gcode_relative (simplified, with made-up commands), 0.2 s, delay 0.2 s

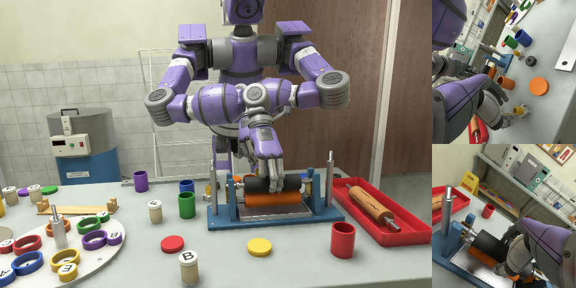R 534 -4 894, 0 1 -100, 100 -1 0, 48, tips 15 15 124, 23 78 126, 7 79 126, -10 40 66. L 311 0 883, 10 39 -92, -93 36 5, 32, tips 15 -23 124, 24 -70 125, 6 -70 125, -10 -41 66. Base. Camera 1190 -167 1190, -96 4 -28, 6 100 -5

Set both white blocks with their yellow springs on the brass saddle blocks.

T1 G91 G1 X-0.1 Y0.0 Z11.7 A0.0 B0.0 C0.0 S48.0
T2 G91 G1 X0.0 Y0.0 Z-2.0 A0.0 B0.0 C0.0 S32.0
